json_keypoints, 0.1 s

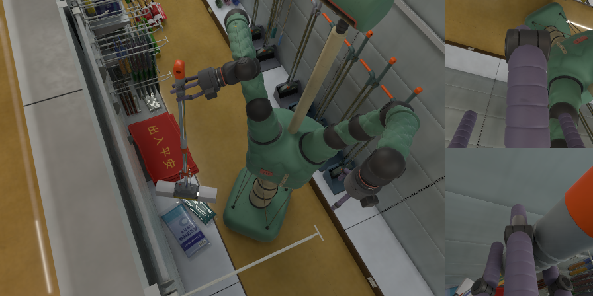R 288 -442 679, 49 -81 -33, -28 -51 81, 44. L 431 180 663, 0 0 -100, 0 -100 0, 102. Camera 871 -97 1564, -44 -12 -89, -36 93 5
{"right": {"points": [229.5, -345.3, 718.8, 297.3, -425.8, 653.0, 279.3, -458.1, 704.8]}, "left": {"points": [430.9, 179.5, 783.1, 430.6, 118.7, 663.1, 430.6, 240.7, 663.2]}}

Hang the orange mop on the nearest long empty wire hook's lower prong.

{"right": {"points": [253.1, -294.5, 718.3, 336.2, -361.6, 657.1, 327.1, -391.4, 701.3]}, "left": {"points": [430.6, 179.9, 783.1, 430.5, 118.9, 663.1, 430.5, 240.9, 663.1]}}
